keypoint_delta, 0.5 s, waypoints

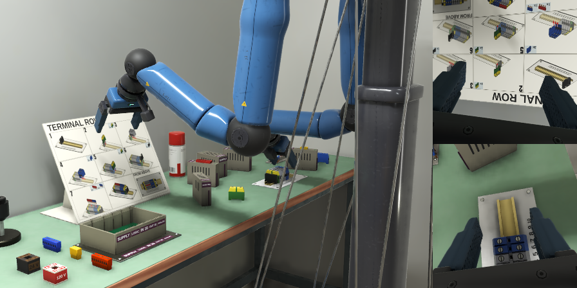R 228 427 1851, 41 71 58, 81 0 -58, 62. L -263 243 1482, -37 74 56, -83 0 -55, 94. Base. Camera 490, 0 20 98, 100 0 0

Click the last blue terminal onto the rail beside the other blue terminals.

R616431653477513489485512502 L500500500 B500500500
